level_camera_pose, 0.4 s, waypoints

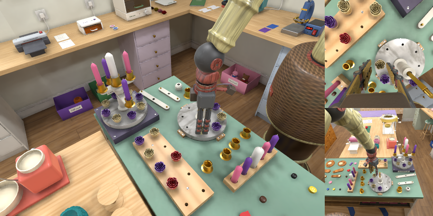R 108 550 466, -1 100 -1, 4 1 100, 49. Camera 639, -5 70 71, 100 7 0
R527638367499600499504501600049

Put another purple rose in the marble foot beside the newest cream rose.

R498634340499600499504501600049
